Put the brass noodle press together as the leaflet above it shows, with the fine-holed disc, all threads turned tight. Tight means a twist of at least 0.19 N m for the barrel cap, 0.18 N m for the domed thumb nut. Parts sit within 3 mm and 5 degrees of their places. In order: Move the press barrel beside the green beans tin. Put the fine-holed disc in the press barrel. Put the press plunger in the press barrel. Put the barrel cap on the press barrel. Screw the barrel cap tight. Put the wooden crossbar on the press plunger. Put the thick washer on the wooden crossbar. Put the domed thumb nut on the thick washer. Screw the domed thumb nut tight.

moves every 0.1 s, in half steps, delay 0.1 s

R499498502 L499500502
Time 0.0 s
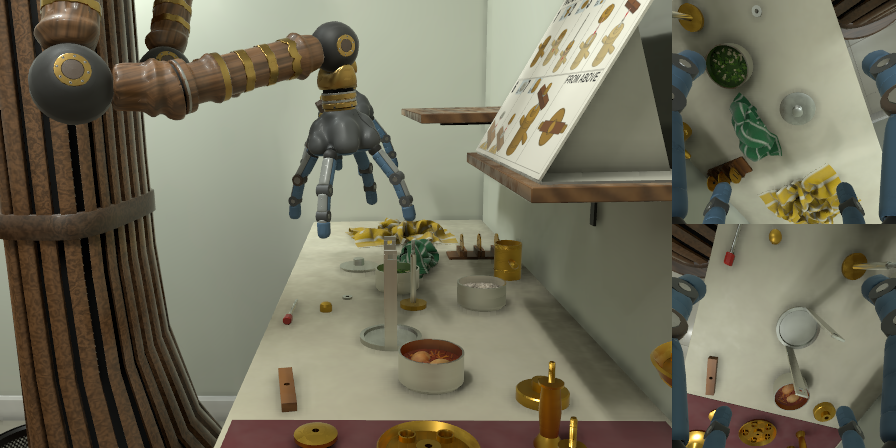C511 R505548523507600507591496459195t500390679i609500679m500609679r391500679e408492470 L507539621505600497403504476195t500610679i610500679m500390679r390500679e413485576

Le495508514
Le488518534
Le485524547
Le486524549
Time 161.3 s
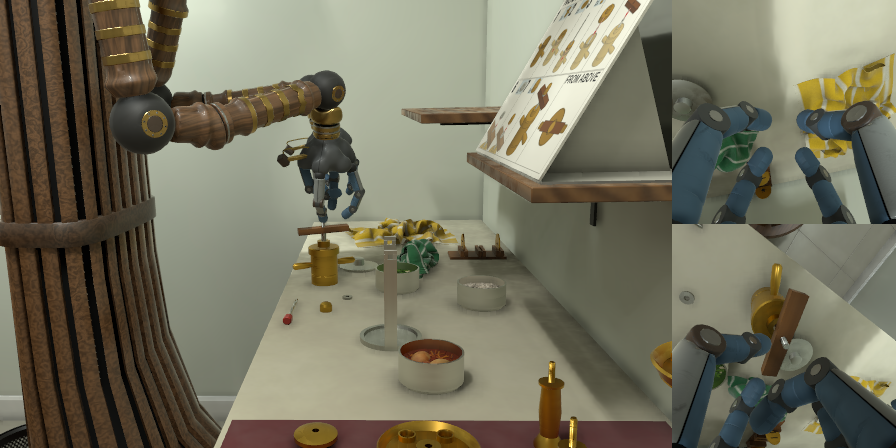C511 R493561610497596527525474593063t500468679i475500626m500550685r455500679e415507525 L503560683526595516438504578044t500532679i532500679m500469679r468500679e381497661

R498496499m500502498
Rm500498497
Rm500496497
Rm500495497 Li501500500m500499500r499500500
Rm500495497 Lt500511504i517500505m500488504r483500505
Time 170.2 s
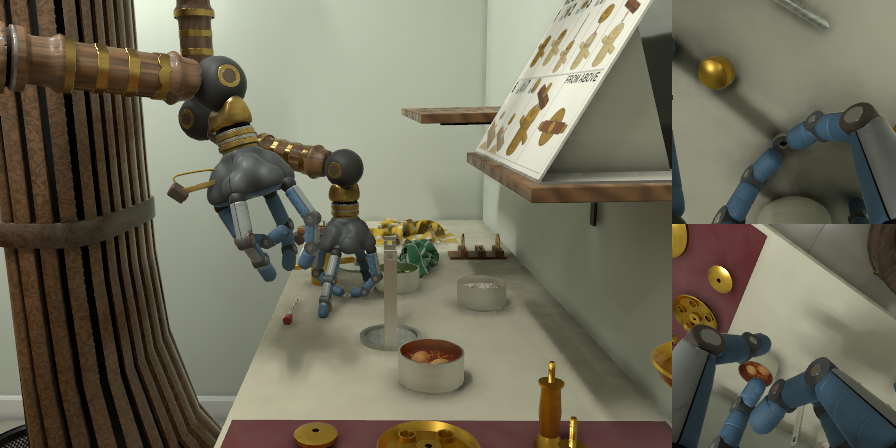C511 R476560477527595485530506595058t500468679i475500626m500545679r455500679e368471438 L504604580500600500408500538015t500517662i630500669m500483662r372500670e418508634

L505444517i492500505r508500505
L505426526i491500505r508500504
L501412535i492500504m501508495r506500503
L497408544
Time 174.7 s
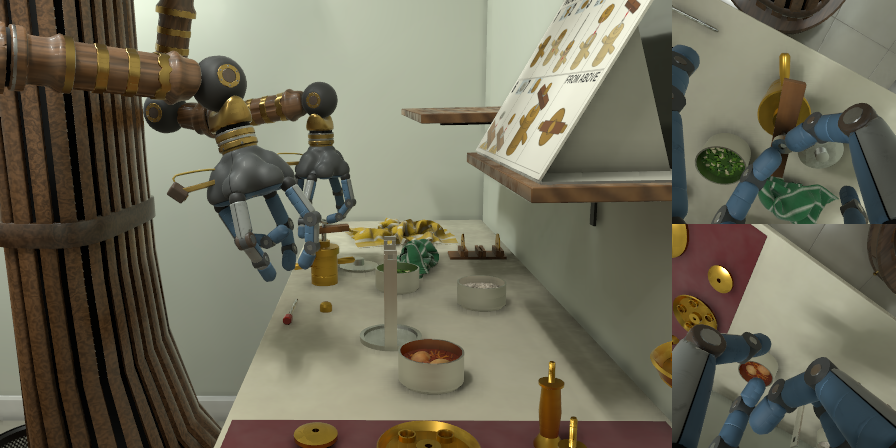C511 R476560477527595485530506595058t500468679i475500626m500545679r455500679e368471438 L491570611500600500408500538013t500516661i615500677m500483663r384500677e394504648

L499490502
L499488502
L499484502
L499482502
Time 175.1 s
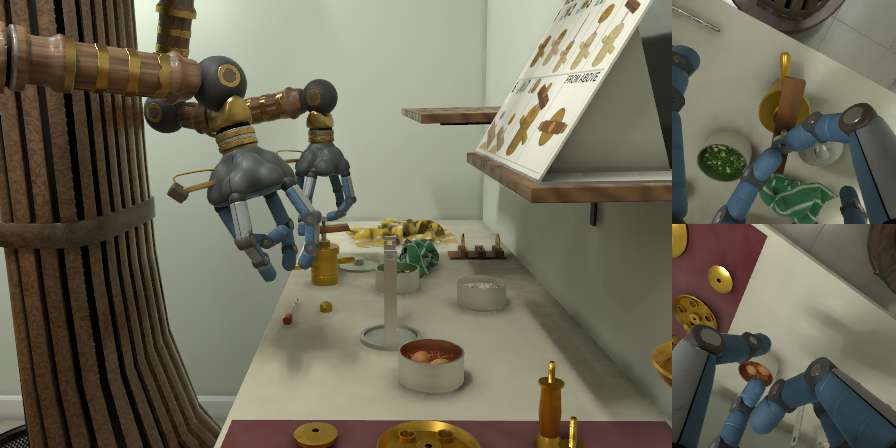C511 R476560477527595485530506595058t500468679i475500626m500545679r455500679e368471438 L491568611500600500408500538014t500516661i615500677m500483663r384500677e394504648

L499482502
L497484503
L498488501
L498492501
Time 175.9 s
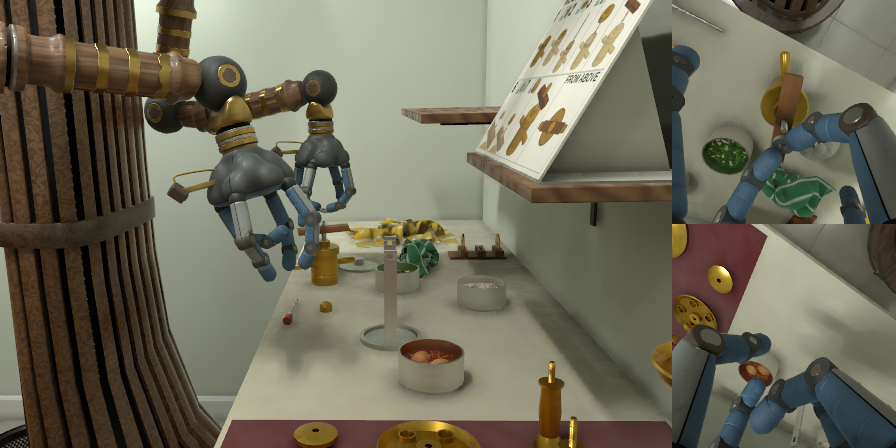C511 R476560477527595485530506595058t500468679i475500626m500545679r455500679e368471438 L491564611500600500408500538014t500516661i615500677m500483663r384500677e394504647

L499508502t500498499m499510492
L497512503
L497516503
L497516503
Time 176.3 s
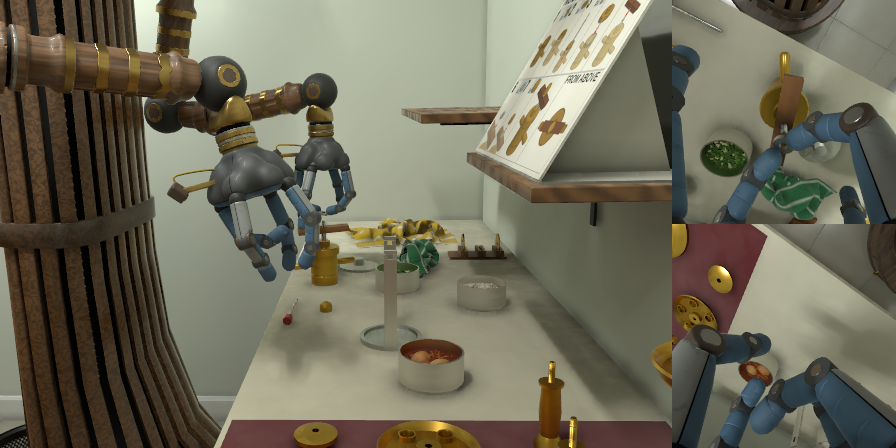C511 R476560477527595485530506595058t500468679i475500626m500545679r455500679e368471438 L491566611500600500408500538014t500517662i615500677m500483662r384500677e394504648

L497512503
L499506502
L499504502
hold
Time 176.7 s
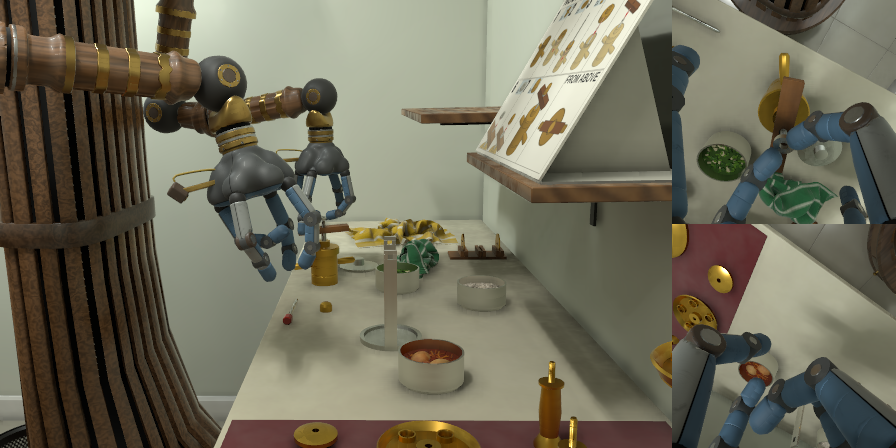C511 R476560477527595485530506595058t500468679i475500626m500545679r455500679e368471438 L491568611500600500408500538014t500517662i615500677m500483662r384500677e394504648

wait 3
L499500502
L499502502
L499502502
L499504502
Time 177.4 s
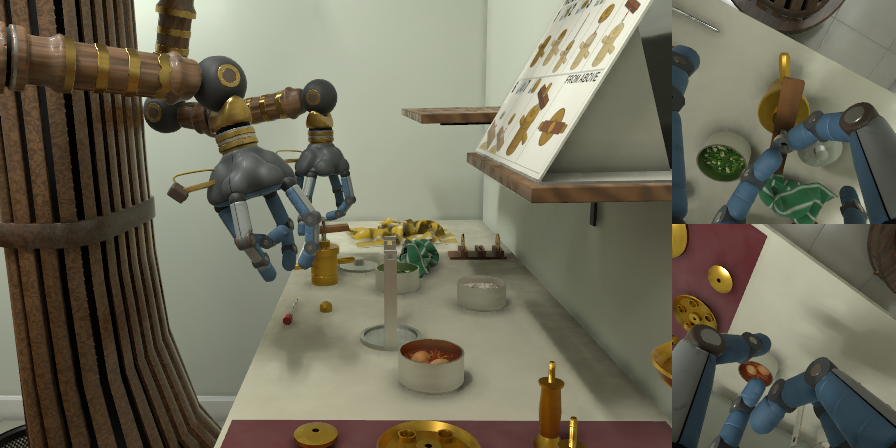C511 R476560477527595485530506595058t500468679i475500626m500545679r455500679e368471438 L491569611500600500408500538014t500517662i615500677m500483662r384500677e393504648

L499506502
L499506502
L497506503
hold
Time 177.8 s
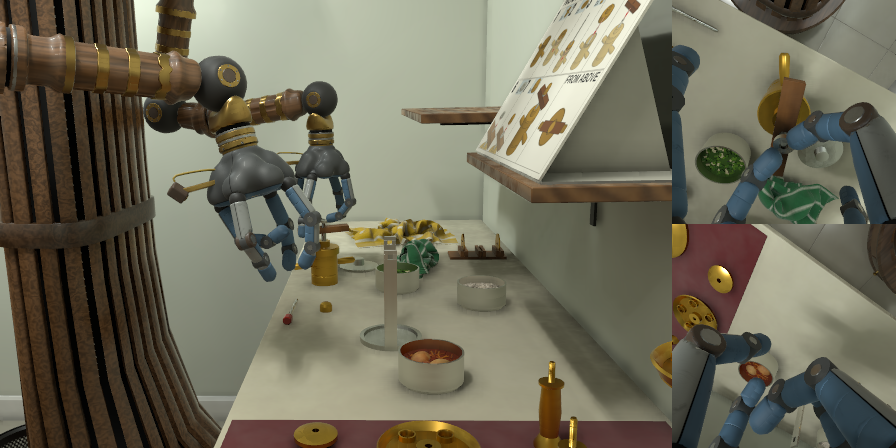C511 R476560477527595485530506595058t500468679i475500626m500545679r455500679e368471438 L491570611500600500408500538014t500517662i615500677m500483662r384500677e393504648

L499500502
hold
hold
L499496502
L499494502
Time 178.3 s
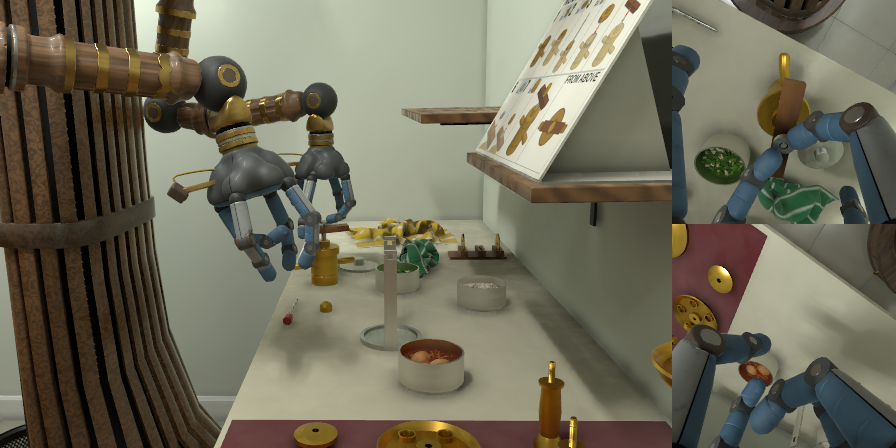C511 R476560477527595485530506595058t500468679i475500626m500545679r455500679e368471438 L491570611500600500408500538014t500517662i615500677m500483662r384500677e393504648

L499492502
L497488503
L497484503
L499482502
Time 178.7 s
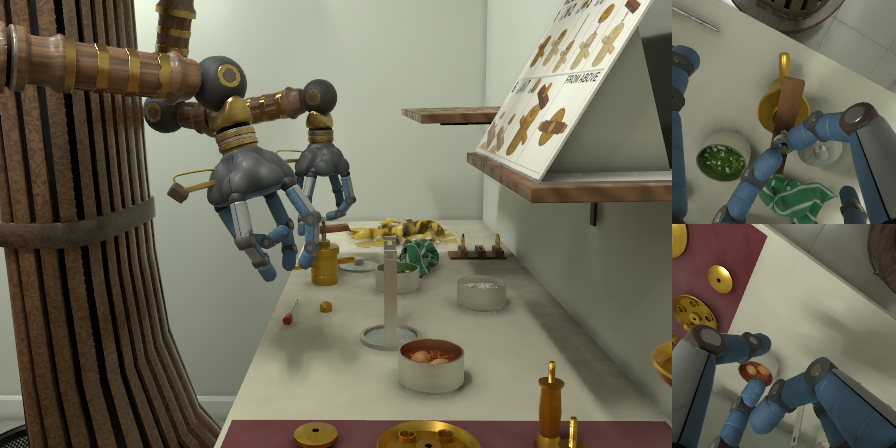C511 R476560477527595485530506595058t500468679i475500626m500545679r455500679e368471438 L491568611500600500408500538014t500517662i615500677m500483662r384500677e393504648

L501482502
L499484502
L497488503501500502500
L499492502
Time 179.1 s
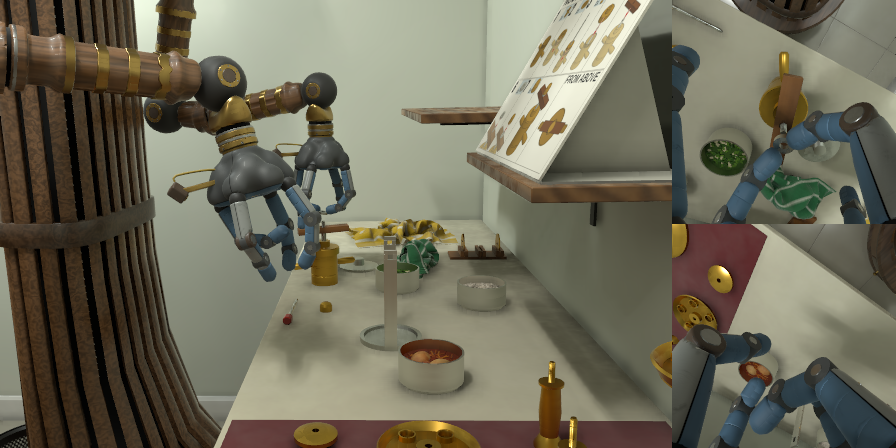C511 R476560477527595485530506595058t500468679i475500626m500545679r455500679e368471438 L491564611500600500408500538014t500517662i615500677m500483662r384500677e394504647

hold
L498498501
hold
hold
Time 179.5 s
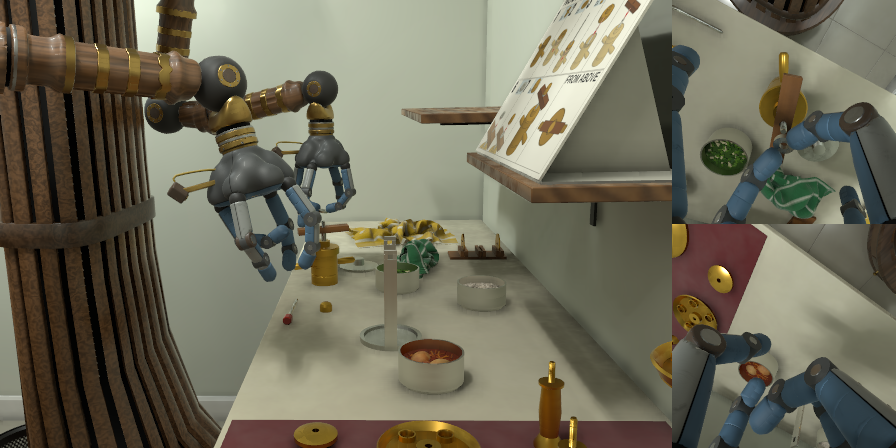C511 R476560477527595485530506595058t500468679i475500626m500545679r455500679e368471438 L491564611500600500408500538014t500517662i615500677m500483662r384500677e394504647

L499502502
L499508502
L499512502
L499516502499500498500
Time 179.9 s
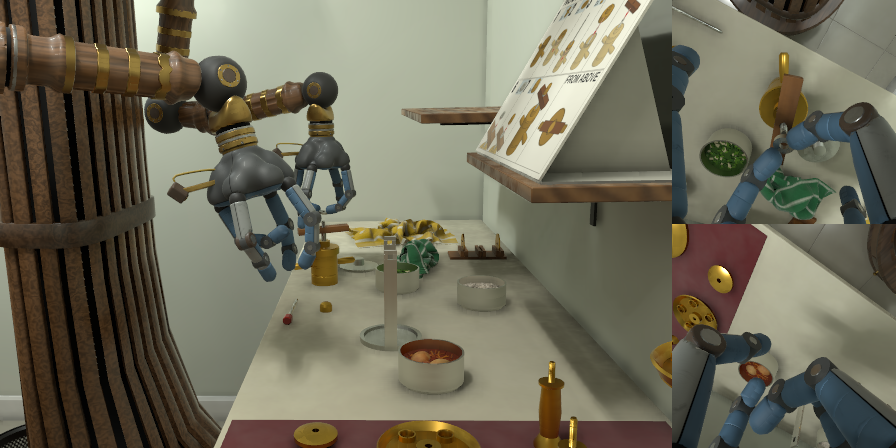C511 R476560477527595485530506595058t500468679i475500626m500545679r455500679e368471438 L491566611500600500408499538014t500517662i615500677m500483662r384500677e394504647

L499514502
L499510502
L499506502
hold
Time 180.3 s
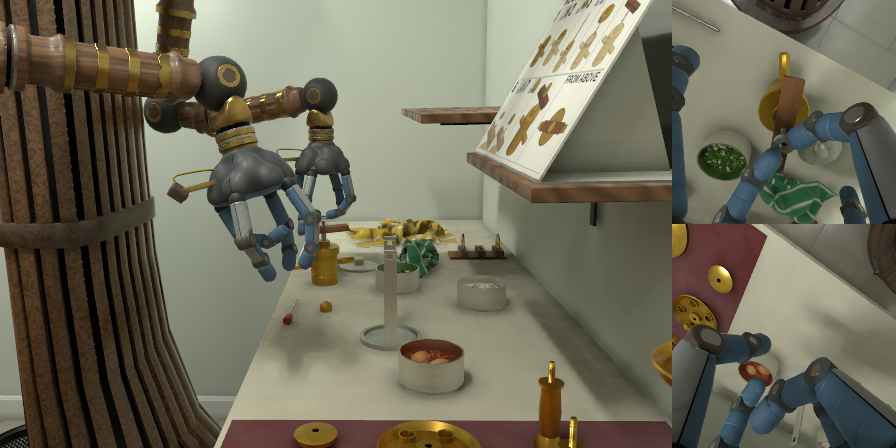C511 R476560477527595485530506595058t500468679i475500626m500545679r455500679e368471438 L491568611500600500408500538014t500517662i615500677m500483662r384500677e394504647

hold
L498500501
hold
hold
L497500503
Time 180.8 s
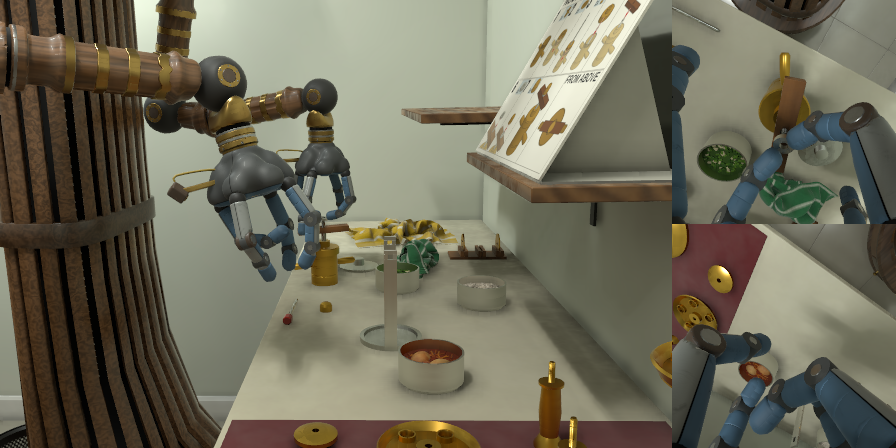C511 R476560477527595485530506595058t500468679i475500626m500545679r455500679e368471438 L491568611500600500408500538014t500517662i615500677m500483662r384500677e394504647

hold
L499502502
L499504502
L499506502
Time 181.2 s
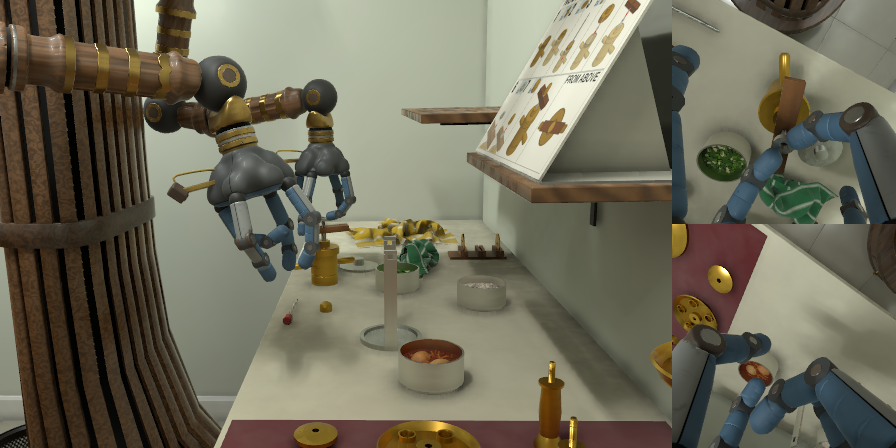C511 R476560477527595485530506595058t500468679i475500626m500545679r455500679e368471438 L491569611500600500408500538014t500517662i615500677m500483662r384500677e394504647

L497506503
L497506503
L499504502
L499502502
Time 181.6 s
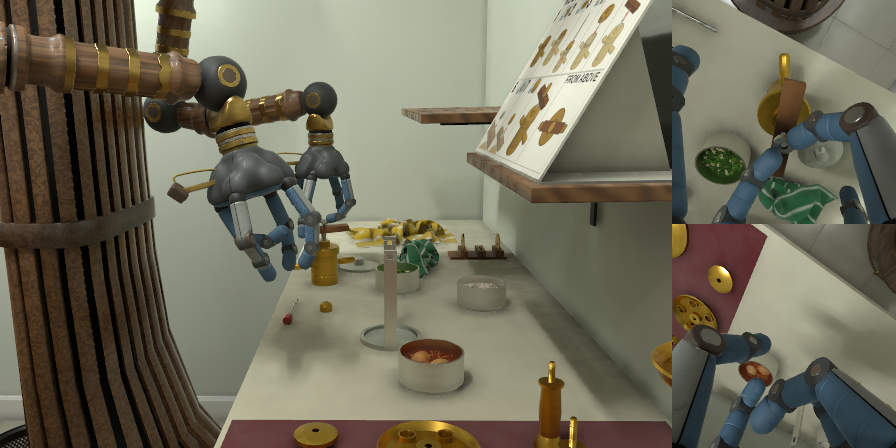C511 R476560477527595485530506595058t500468679i475500626m500545679r455500679e368471438 L491570611500600500408500538014t500517662i615500677m500483662r384500677e393504647

hold
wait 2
L499498502
L499496502
L499490502
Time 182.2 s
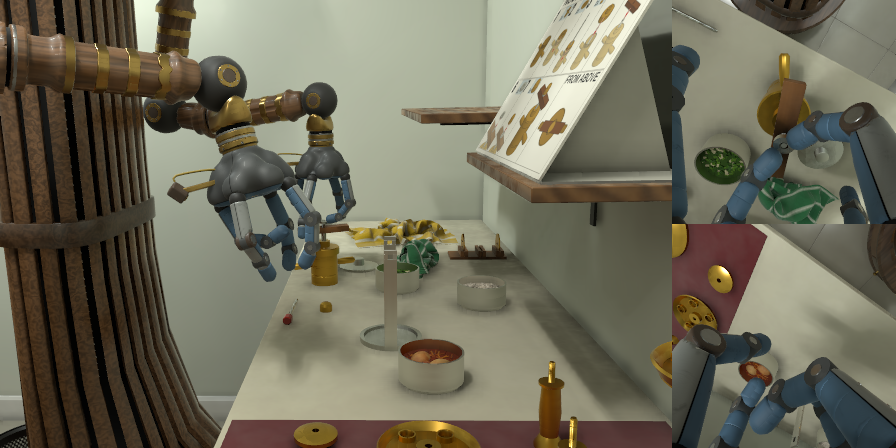C511 R476560477527595485530506595058t500468679i475500626m500545679r455500679e368471438 L491570611500600500408500538014t500517662i615500677m500483662r384500677e393504647

L499486502
L499484502
L499482502
L499482502
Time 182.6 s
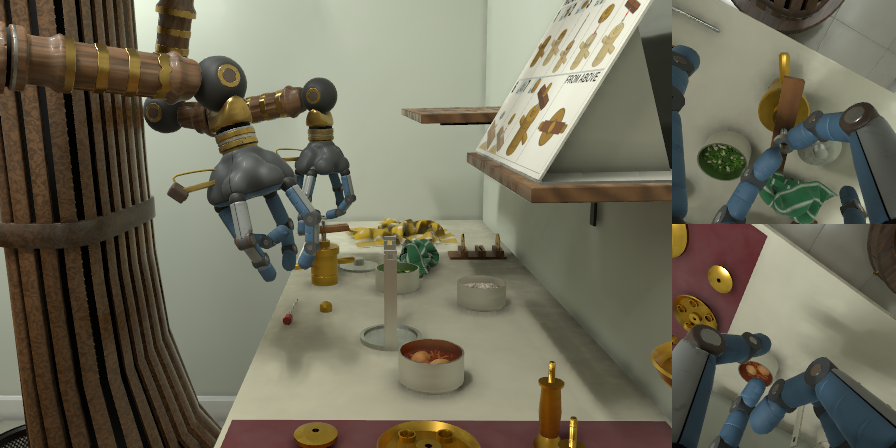C511 R476560477527595485530506595058t500468679i475500626m500545679r455500679e368471438 L491567611500600500408500538014t500517662i615500677m500483662r384500677e394504647

L499484502
L499488502
L499492502
hold
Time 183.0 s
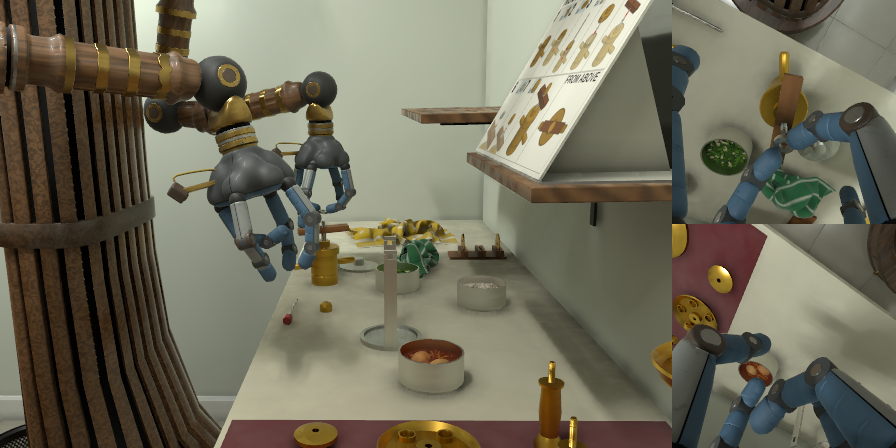C511 R476560477527595485530506595058t500468679i475500626m500545679r455500679e368471438 L491564611500600500408500538014t500517662i615500677m500483662r384500677e394504647

hold
hold
L498502501
L498508501498500501500
L499512502
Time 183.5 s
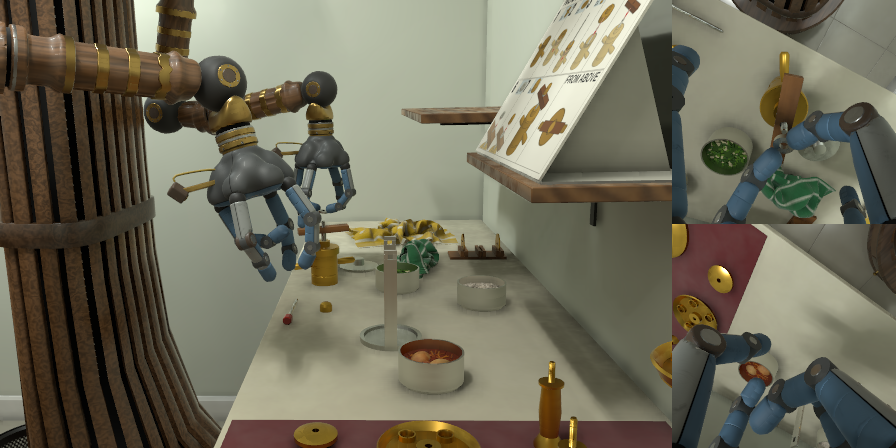C511 R476560477527595485530506595058t500468679i475500626m500545679r455500679e368471438 L491565611500600500408500538014t500517662i615500677m500483662r384500677e394504647

L499514502
L499514502
L499510502m499509494
L499506502
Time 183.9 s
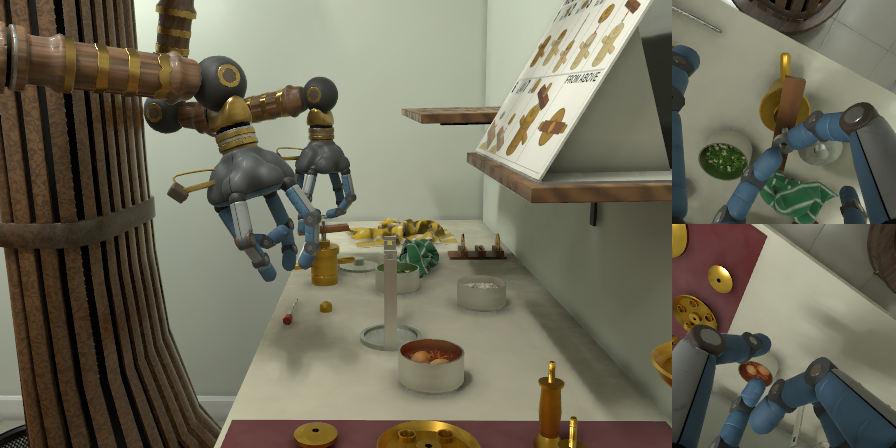C511 R476560477527595485530506595058t500468679i475500626m500545679r455500679e368471438 L491568611500600499408500538014t500517662i615500677m500483662r384500677e394504647

hold
L497502503
hold
L499500502
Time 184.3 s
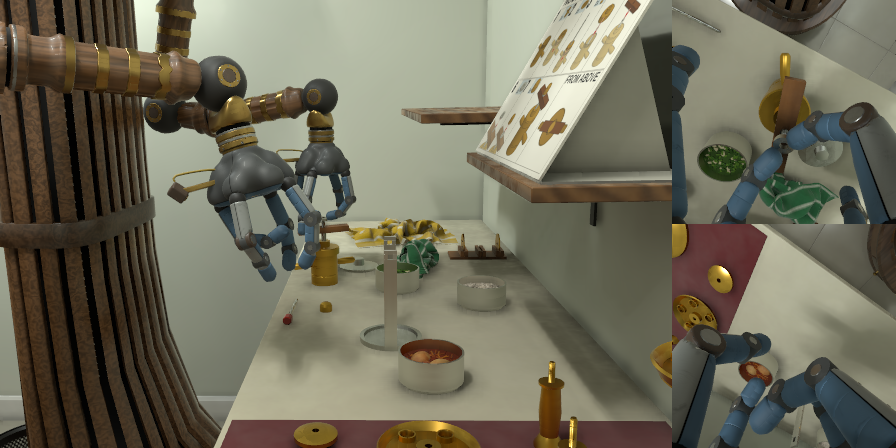C511 R476560477527595485530506595058t500468679i475500626m500545679r455500679e368471438 L491568611500600499408500538014t500517662i615500677m500483663r384500677e394504647

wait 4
L499500502
L499502502
L499506502
L499506502
L499506502
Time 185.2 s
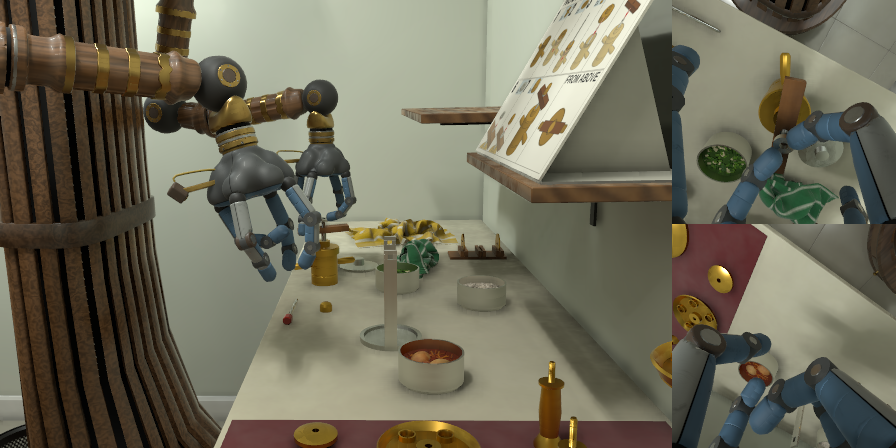C511 R476560477527595485530506595058t500468679i475500626m500545679r455500679e368471438 L491569611500600499408500538014t500517662i615500677m500483663r384500677e394504647

L499504502
L499502502
hold
hold
